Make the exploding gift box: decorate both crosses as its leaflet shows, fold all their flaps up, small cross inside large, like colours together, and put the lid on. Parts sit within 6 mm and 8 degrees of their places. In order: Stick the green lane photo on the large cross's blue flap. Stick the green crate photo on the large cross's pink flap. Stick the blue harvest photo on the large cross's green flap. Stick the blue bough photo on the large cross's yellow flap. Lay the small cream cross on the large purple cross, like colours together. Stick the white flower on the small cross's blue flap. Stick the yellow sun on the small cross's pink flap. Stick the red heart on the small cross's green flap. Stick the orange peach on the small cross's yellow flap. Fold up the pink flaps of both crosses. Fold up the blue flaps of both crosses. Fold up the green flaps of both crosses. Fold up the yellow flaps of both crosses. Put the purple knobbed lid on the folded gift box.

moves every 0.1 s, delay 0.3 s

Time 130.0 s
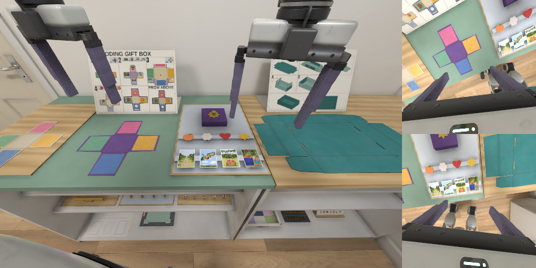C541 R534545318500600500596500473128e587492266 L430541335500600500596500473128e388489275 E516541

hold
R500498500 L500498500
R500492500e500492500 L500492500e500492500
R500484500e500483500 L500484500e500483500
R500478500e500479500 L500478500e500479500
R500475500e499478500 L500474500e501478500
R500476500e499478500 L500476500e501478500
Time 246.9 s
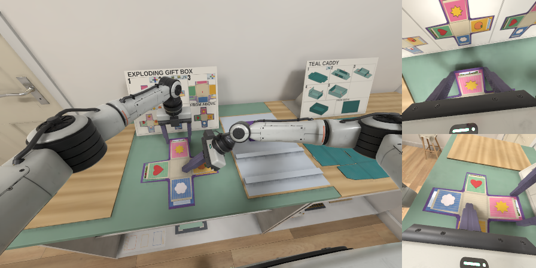C545 R483622325430570490486499599000e596552305 L473621363499600502599500514089e442546294 E490545

hold
hold
hold
hold
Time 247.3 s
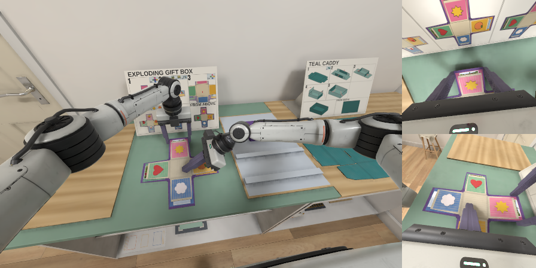C545 R483622325430570490486499599000e596552305 L473621363500600502599499514089e441546294 E490545

L501495498
L501490497
L501486494
L501484492
L502484489e484489500
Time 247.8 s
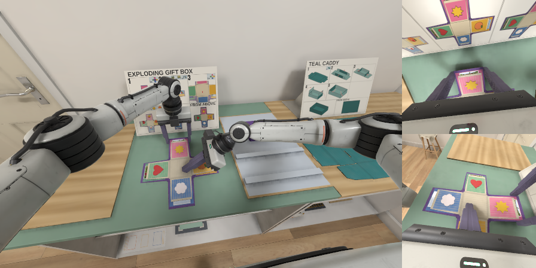C545 R483622325430570490486499599000e597552305 L473619362500600502599500514089e439545294 E490545

L502485486
L502487485
L502490485
L502494488
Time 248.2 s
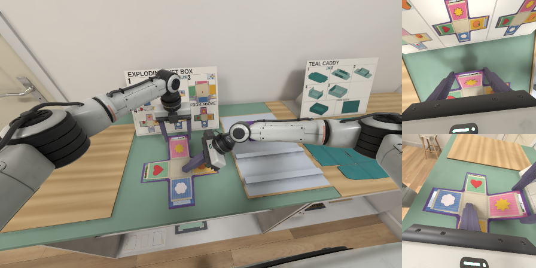C545 R483622325430570490486499599000e597552305 L473612358500600503599499514089e432541293 E490545

L501497492
hold
L500502502
L499507510
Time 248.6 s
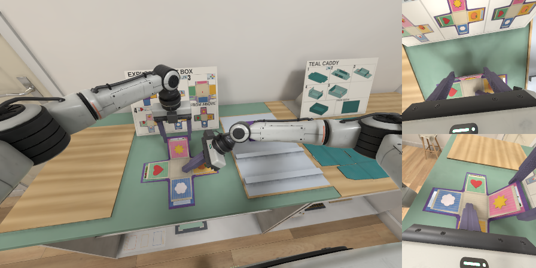C545 R483622325430570490486499599000e597552305 L474608353500600502599499514089e427539293 E490545

L498512517
L499510512
hold
L500501501
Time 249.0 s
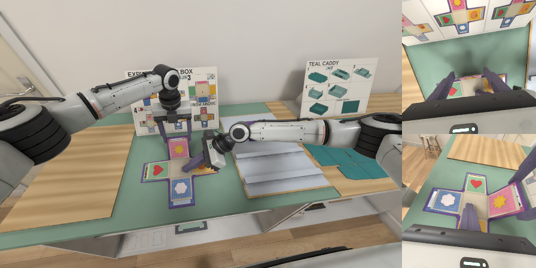C545 R483622325430570490486499599000e596552305 L474609355500600501599499514089e431541293 E490545

hold
L500501501500500500539
hold
hold
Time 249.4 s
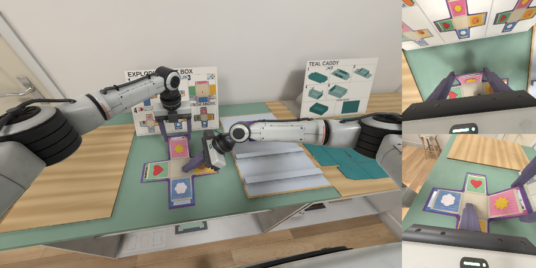C545 R483622325430570490486499599000e597552305 L474611357500600502599499514089e432541293 E490545

L500501500
hold
hold
L499501504
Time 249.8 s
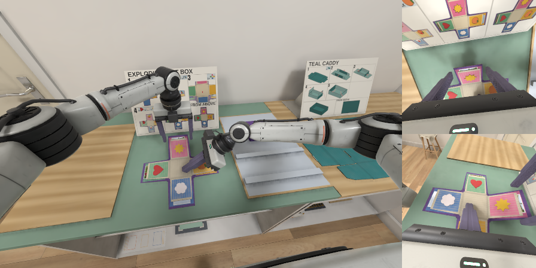C545 R483622325430570490486499599000e596552305 L474611357500600502599499514123e432541293 E490545

L497508518504500501500
L493515532508500501500
L481518531507500501500
L470516522505500501500
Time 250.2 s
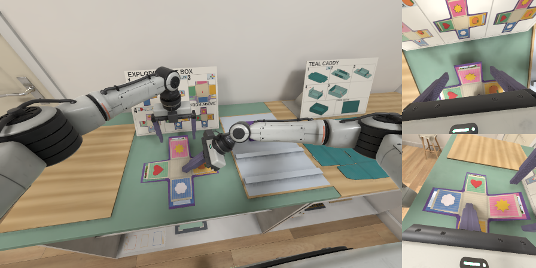C545 R483622325430570490486499599000e596552305 L473612359500600503599500514128e434542294 E490545

L462513508
L462509496e461502495
L475502492
L492495491
